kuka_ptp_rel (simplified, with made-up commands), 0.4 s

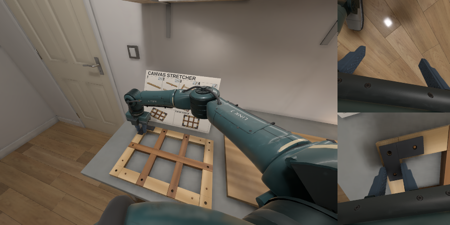R joints 82 5 -99 52 -92 78 85, 573 -40 862, 1 -2 -100, -60 -80 1, 29. L joints -15 31 -54 41 -146 8 -153, 21 369 402, 1 -1 -100, -1 100 -1, 110. Torso joints 403. Base. Head -20 39. Camera 110 -29 1341, 73 -27 -63, -34 -94 0

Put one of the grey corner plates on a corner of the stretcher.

R: GRIP(41.3)
